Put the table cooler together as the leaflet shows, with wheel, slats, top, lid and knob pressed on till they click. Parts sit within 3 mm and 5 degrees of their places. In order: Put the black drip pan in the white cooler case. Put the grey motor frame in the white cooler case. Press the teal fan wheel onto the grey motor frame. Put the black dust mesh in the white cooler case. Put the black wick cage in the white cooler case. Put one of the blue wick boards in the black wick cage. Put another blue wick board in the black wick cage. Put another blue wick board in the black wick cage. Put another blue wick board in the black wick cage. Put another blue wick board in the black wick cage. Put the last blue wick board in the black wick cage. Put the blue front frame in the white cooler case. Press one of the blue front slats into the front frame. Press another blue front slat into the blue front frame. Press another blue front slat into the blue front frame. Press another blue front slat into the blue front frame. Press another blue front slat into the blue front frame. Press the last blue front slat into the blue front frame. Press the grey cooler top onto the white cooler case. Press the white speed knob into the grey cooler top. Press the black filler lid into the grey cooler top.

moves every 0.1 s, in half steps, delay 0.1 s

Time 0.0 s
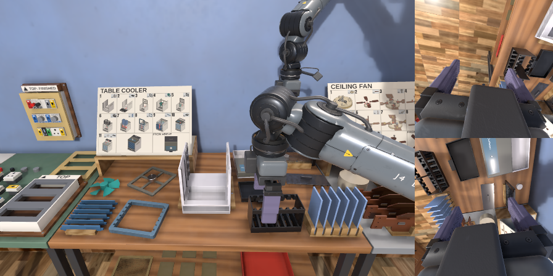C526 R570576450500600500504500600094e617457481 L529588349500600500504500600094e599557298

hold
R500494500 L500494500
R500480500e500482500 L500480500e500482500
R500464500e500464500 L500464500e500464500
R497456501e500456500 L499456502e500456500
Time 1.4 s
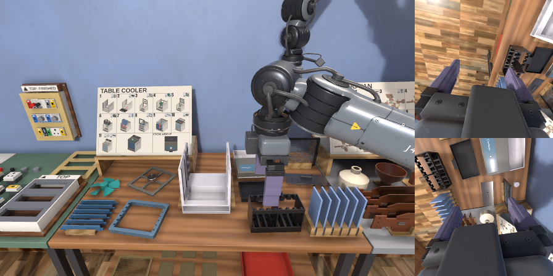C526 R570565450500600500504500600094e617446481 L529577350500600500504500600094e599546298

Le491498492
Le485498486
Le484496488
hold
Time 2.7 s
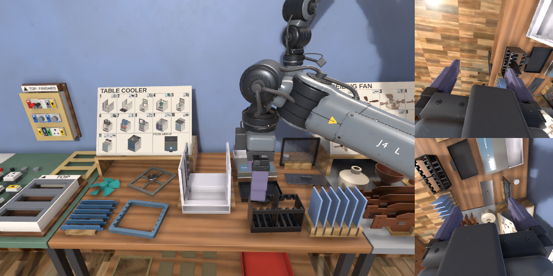C526 R572565452500600500513500599094e621447478 L522577356500600500513500599094e585545296

B530518451
B534520445
B537521440
B540522435
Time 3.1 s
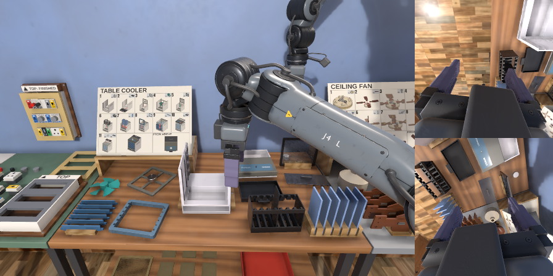C526 R576565455500600500529500596094e629447473 L511577368500600500529500596094e563545299

B544524430
B546525427
B548526424
B549527421
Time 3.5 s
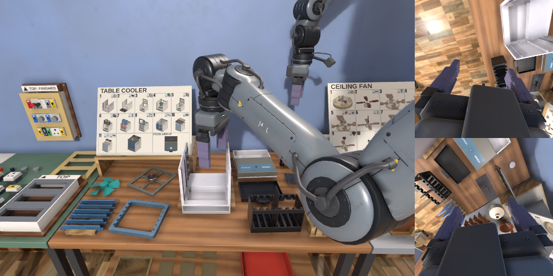C526 R582565459500600500550500587094e638447464 L500577388500600500550500587094e535545309

B550528419
B551528418
B552528417
B552528418
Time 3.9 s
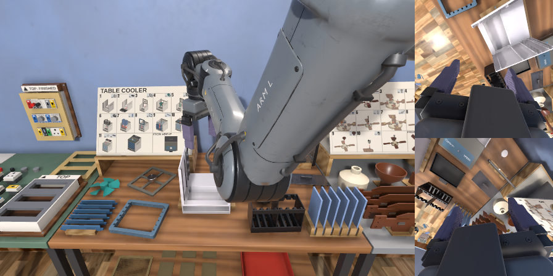C526 R591565460500600500570500571094e646447451 L493577412500600500570500571094e507545327

B551527419
B549527421
B547526423
B546525426
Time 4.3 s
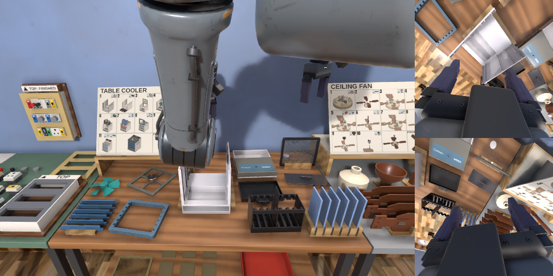C526 R599565459500600500585500552094e650447437 L492577437500600500585500552094e485545351

B544524430
B541523435
B537521440
B534519445
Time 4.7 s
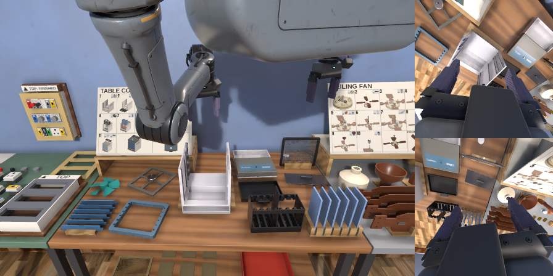C526 R604565458500600500593500536094e651447429 L495577455500600500593500536094e475545369

B530518450
B526516457
B522513464
B517510472
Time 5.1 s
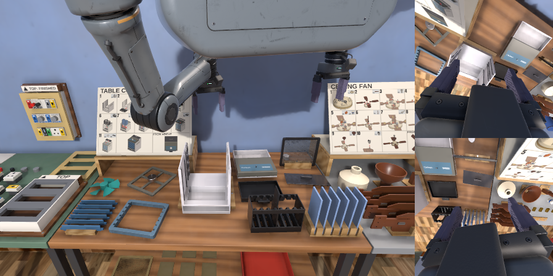C526 R609565456500600500598500521094e650447418 L501577470500600500598500521094e466545391

B513508479
B508505486
B504502493
hold
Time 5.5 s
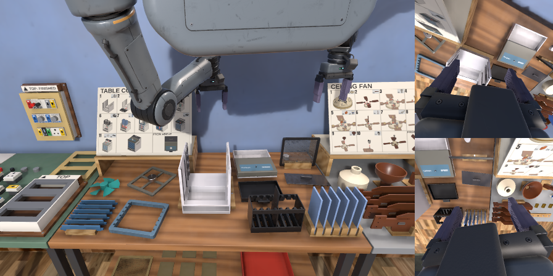C526 R610565455500600500599500516094e650447415 L503577475500600500599500516094e465545397

hold
hold
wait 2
R500502500
R500506500502500501500
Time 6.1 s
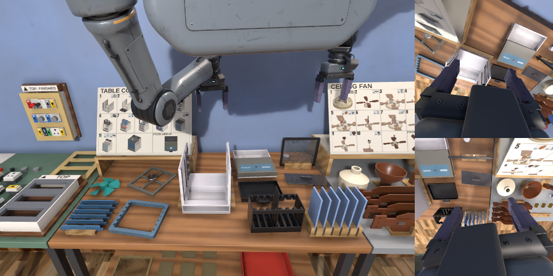C526 R610565455500600500599500516094e650447416 L503577474500600500599500516094e465545397

R500514500505500503500
R499524497507502504500
R499532494509502505500
R498538496513502506500e524546468
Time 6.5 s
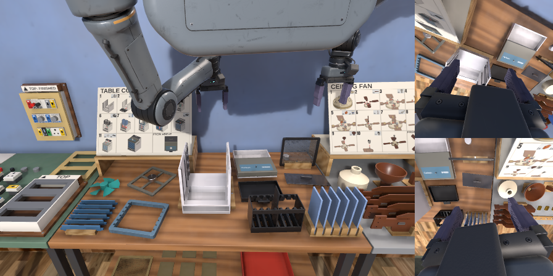C526 R610570455497600505599502515094e653451413 L503577474500600500599500516094e465545397

R494546494516504505500e526562462
R490552489516506505500e523568462
R483558485516506505500e521574459
R478562482516506505500e517582454
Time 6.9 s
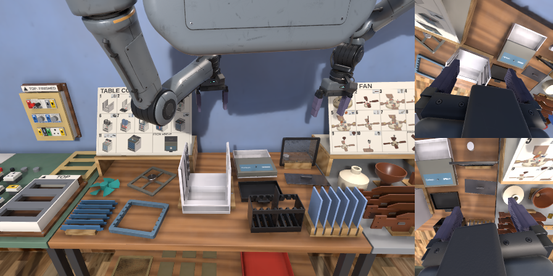C526 R608581453494598516599504512094e658466404 L503577475500600500599500516094e465545397

R469564478514508504500
R460562473515510502500
R453564466512510500500e494596452
R444562461510510499500e487596452
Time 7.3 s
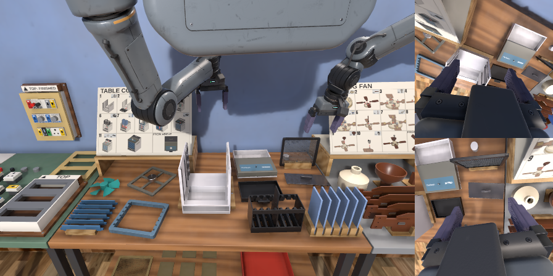C526 R600595447493596526600505506094e659487393 L503577474500600500599500516094e465545397

R435556460507510500500e479594454
R430550453504510498500e470596453
R423544450499510497500e463594456
R416536449497508498500
